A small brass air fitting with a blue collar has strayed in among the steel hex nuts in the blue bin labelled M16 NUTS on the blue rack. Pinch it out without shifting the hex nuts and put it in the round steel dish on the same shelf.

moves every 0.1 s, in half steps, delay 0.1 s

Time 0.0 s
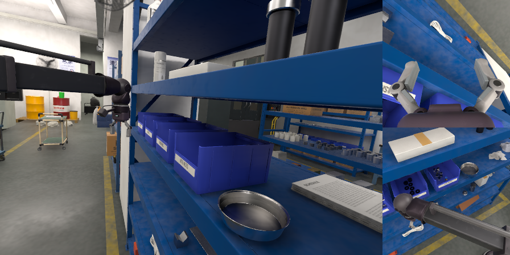C509 R430545438500600500406500533070e420496415

hold
R501500491500494500500
R501500478500484500500
R502500459500472500500
R503500444500460500500
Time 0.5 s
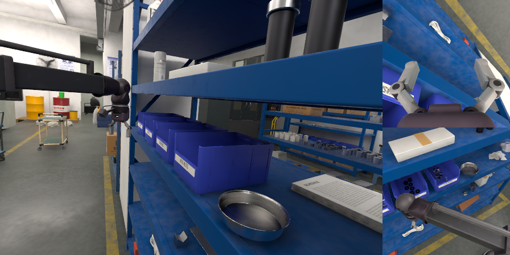C509 R430545435500600500403500525070e420496413

R504500428500448500500
R503500418500440500500
R511500418501438496500
R526498425503440486500
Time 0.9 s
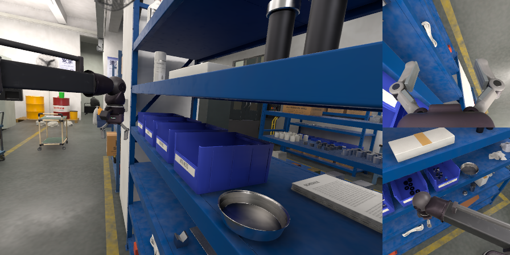C509 R432545419500600500401500485070e420496399

R542498438505444477500
R554494449506446468500
R562488459505450460500
R564482466505452456466
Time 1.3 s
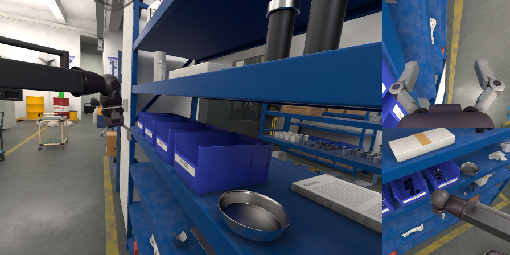C509 R441544406518598508418519446070e420496382

R566476470502456453500
R564470471500458451500
R561464474495458451500
R556458473493458450500
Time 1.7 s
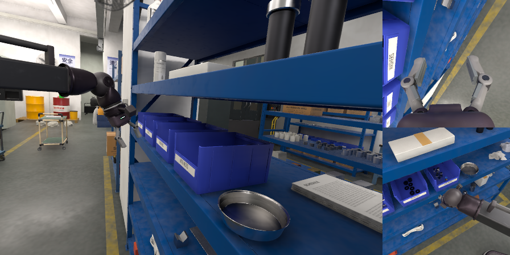C509 R455539399546587519451543424046e420496370

R550456474489460451500
R546454473487462452500
R541452472482462451500
R535452468479462452500
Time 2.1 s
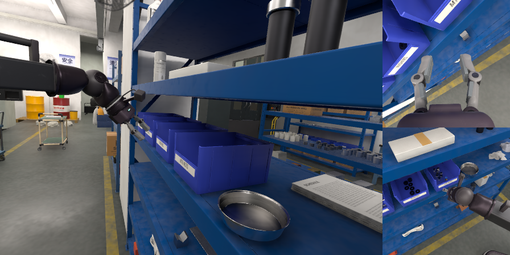C509 R466530393567568530493546411036e419496359

R530454464475464454500
R524458460473466454500
R519466457471470460500
R514474455471476466500
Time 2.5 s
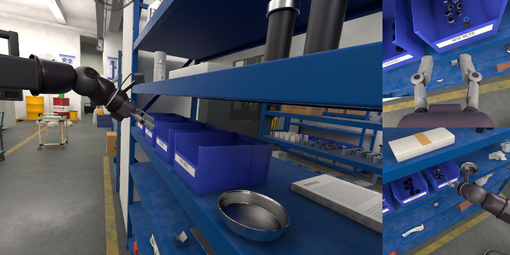C509 R473520384578549539533520408036e419496345

R510484458474484475500
R507492466479490484500
R503496480488494491500
hold
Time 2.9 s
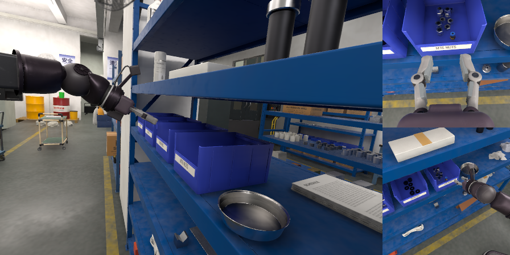C509 R474518377581544539543501410036e419496339

hold
hold
R500506500e501506502
R500520500e501520502
R500536500e501534502
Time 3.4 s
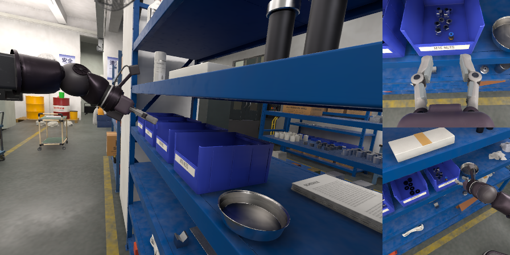C509 R474518376581544539543500410036e419496338

R500548500e501542502
R500554500e503544503
R500554500e503544503
R500546500e501544502
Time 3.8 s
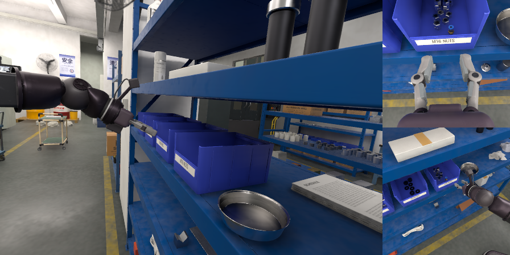C509 R474528376581545539543501410036e419508338

R500532500e498538501
hold
hold
hold
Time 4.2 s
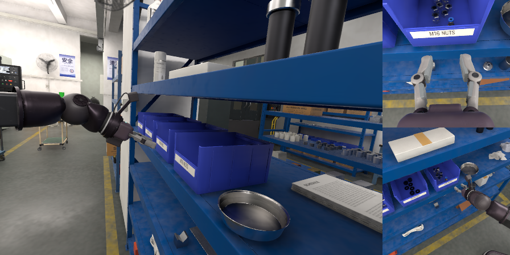C509 R474534376581544539543500410036e419513338

hold
R519504506498500501500
R541508513497500503500
R564514524496500508500
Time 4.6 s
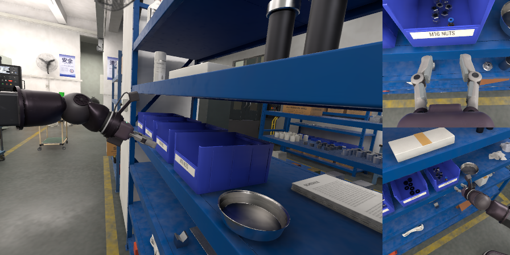C509 R476534377581544539543500410036e420512338

R580518529495500510500
R591522533494500513500
R591526533493500515500
R581528530492500518500
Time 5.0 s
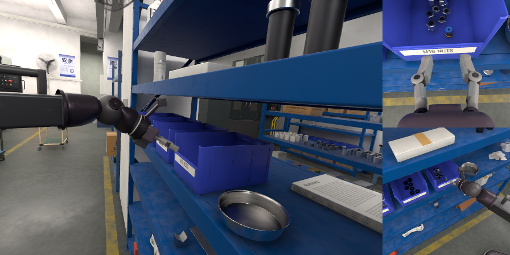C509 R492538383577551537543500410036e437512346

R571532526490500520500
R562536525488502526500
R557542524486502531500
R548542521484500533500
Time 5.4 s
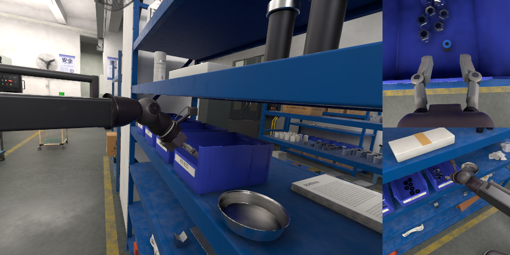C509 R508544389568566532543500410036e457512355

R538538516486498533500
R522528509490500525500
R512520504492500518500
hold
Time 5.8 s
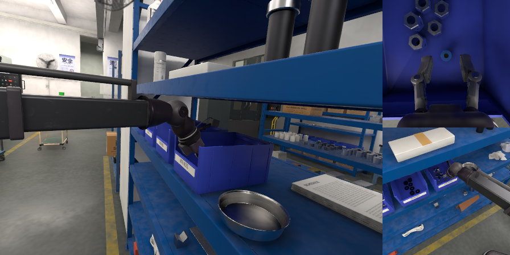C509 R517552393552582525543500410036e473512363

hold
R500500500
hold
R501502502498500501500
R503508503496500508500
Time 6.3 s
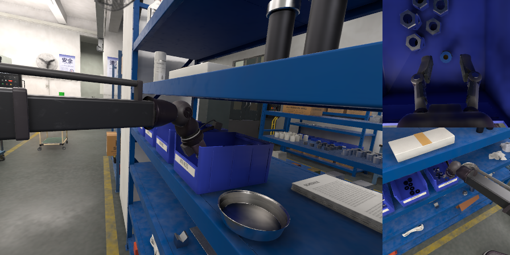C509 R517554393548584523543500410036e475512364

R508514504493498515500
R507518502490498520500
R503518501491498522500
R500516500491500522500
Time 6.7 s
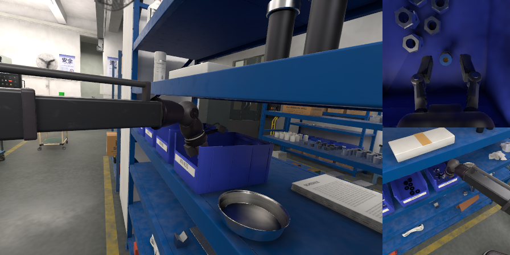C509 R518557393538591518544500410036e482512368

R497514499488500521500
R500512500490500520500
R500510500492500518500
hold
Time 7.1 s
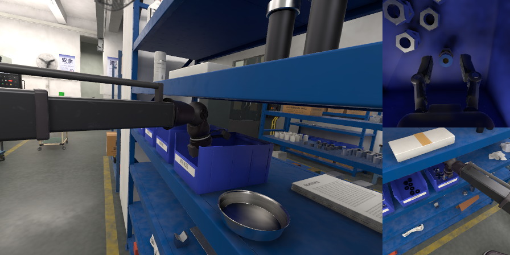C509 R518559393525596512544500410036e487512370

hold
R500500500
R500500500500500500464
hold
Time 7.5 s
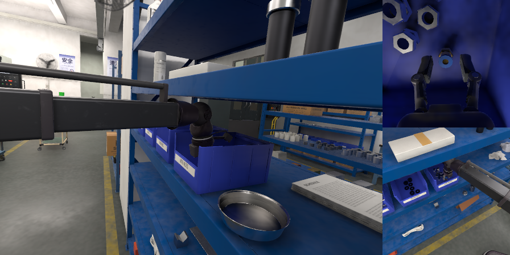C509 R518560393521597510544500410036e489512371

hold
hold
hold
hold
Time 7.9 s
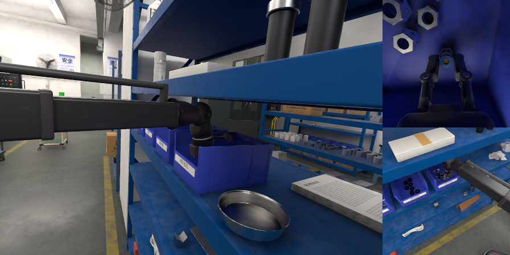C509 R518560393520597510544500410018e489512371

hold
hold
R500498500502506493500
R500494500503512486500
R500490500505516483500
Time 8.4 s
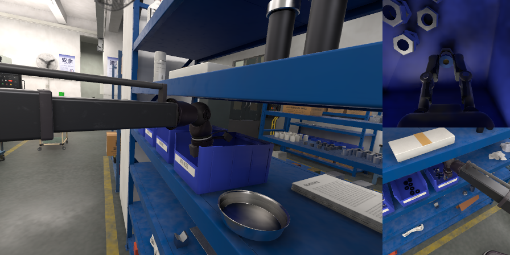C509 R518560393524597510541499409018e488513371

R497488499507518483500
R497488499507516483500
R497490499507514483500
R497488499507514483500
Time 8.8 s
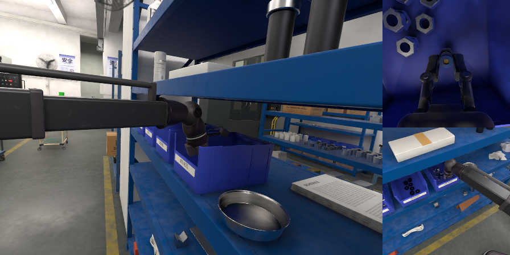C509 R518557393537592511530499405018e482512370

R497488499507514485500
R497486497508514487500
R496486495507514485500
R494484496509516484500
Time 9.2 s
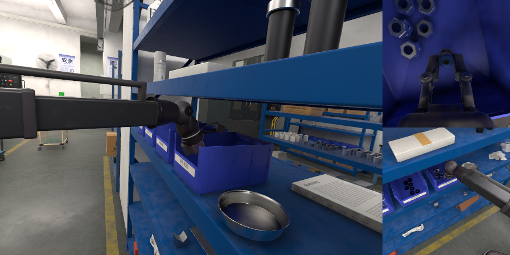C509 R517555392549587511519502402018e476513370

R492482496511516483500
R492478494513518483500
R491474493516520479500
R490472491520520478500
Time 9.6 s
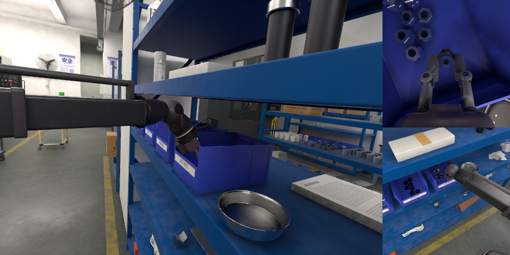C509 R516551391561578512507509401018e469513368

R489468487521522475500
R488464485523522475500
R486460484526520472500
R483456483528520471500
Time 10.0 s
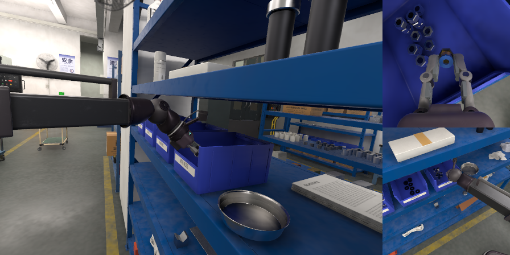C509 R513544388576564513494526404018e460512365

R484454480527518469500
R487452477521514471500
R491452476517510471500
R496448470510506469500
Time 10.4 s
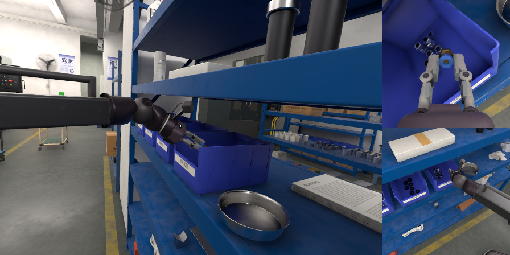C509 R510534384589544513491545411018e450513360

R499448462503504467500
R506456447494502472500
R515472435485500482500
R522498431482500498500
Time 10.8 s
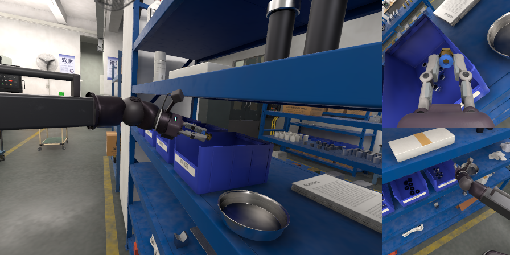C509 R510524374596524511499546411018e446513352

R525522434481500513500
R528540441483498525500
R527550452486498531500
R528552460486498533500
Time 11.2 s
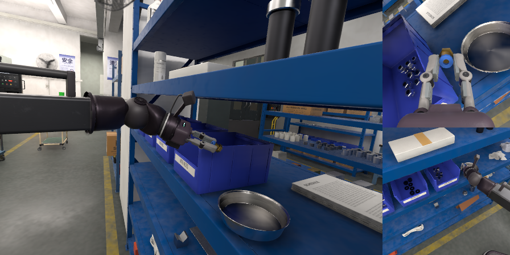C509 R516530361593536509496534406018e451512341

R528552465486498533500
R531554468485496535500
R533556467486494537500
R532552470486492537500
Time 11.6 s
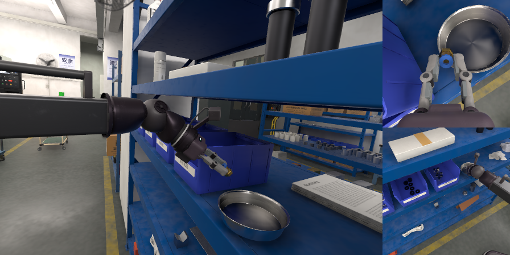C509 R523541353581559505491521403018e462512335

R531546474486492537500
R530540477488494536500
R529536479489494534500
R522528484492494526500
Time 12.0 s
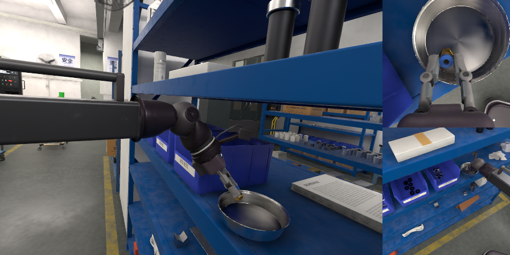C509 R530551347562578503492509401018e477512332

R515518488496494518500
R506510494497498510500
hold
R500500500
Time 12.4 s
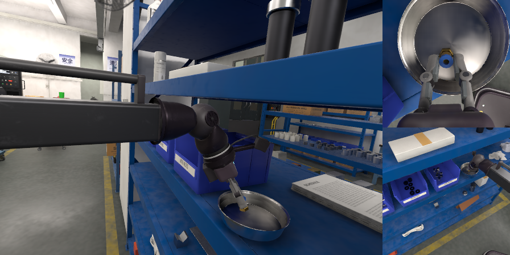C509 R532554345552585502494505400018e486512331

hold
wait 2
R506504498498498505500
R511508494498496511500
R512512492497496514500
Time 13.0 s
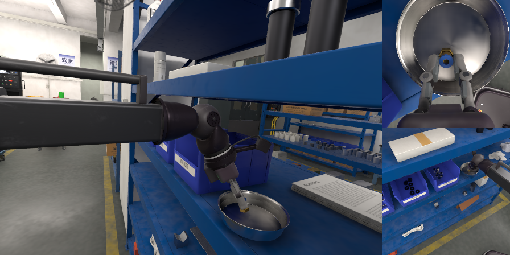C509 R533555345550586501495504400018e487513331

R512512492497496514500
R511510494497498514500
R509506495496498512500
R505504496498498507500
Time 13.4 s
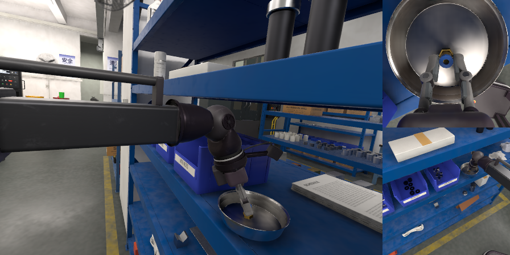C509 R536557343541591500497501400018e493513330

hold
hold
R502500499
R502500499500500500521
hold
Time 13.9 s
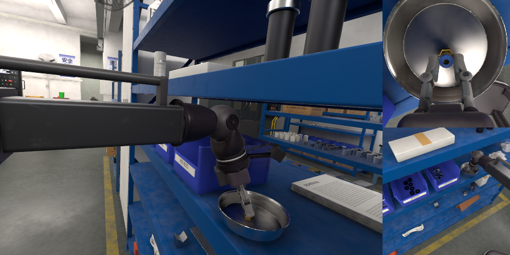C509 R536557343539592500498501400018e495513330

hold
hold
hold
hold
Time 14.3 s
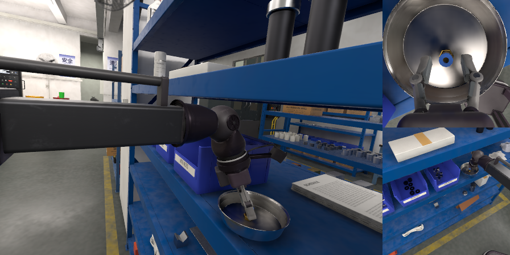C509 R536557343539592500498501400039e495513330

hold
R492494501499498492500
R482486498498496482500
R473478495497494474500
R468472493496494470500
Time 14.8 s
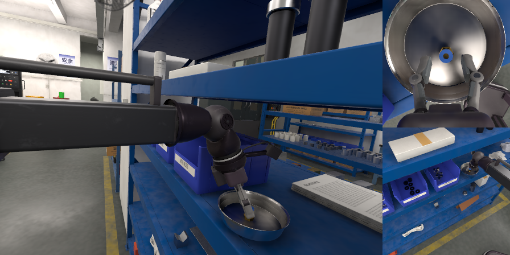C509 R534556342545589500499500400039e491513329

R461468486497494467500
R455464480499496467500
R444460469500500466500
R433460460501504468500
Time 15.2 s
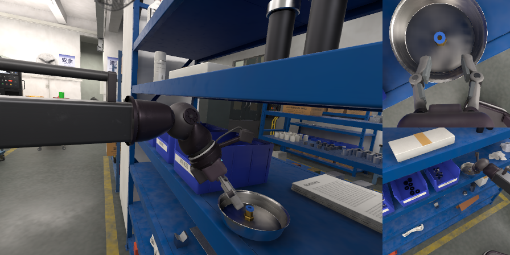C509 R525549339567574500503498400039e468513323

R426460454504506469500
R431464455505506473500
R444474463504504482500
R463482475502502489500
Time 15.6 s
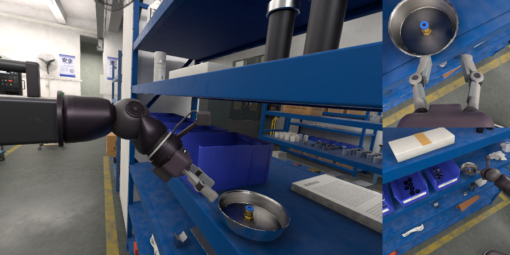C509 R511541330581559499499500400039e451513316

R483490489500502494500
hold
R500500500500500500500
hold
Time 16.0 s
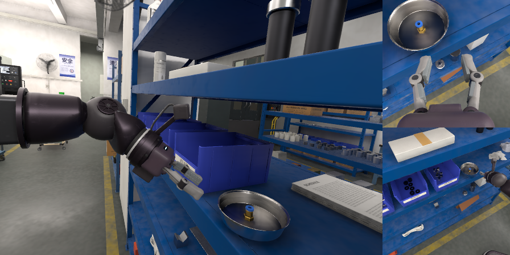C509 R506539327584554499498501400039e444513313

hold
hold
hold
hold
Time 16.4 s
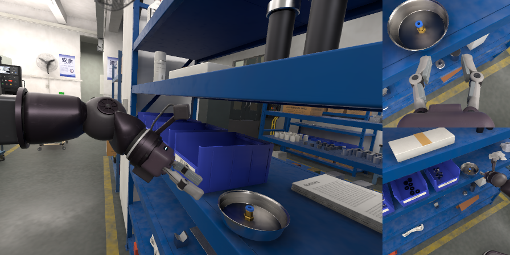C509 R506539327584554499498501400039e444513313

hold
hold
hold
hold
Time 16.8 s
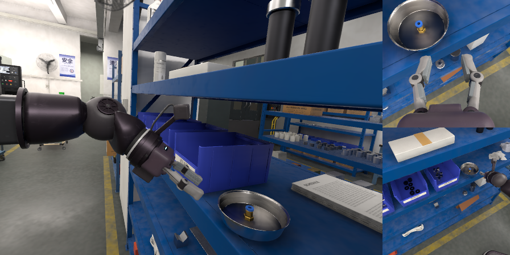C509 R506539326584554499498501400039e444513313

done
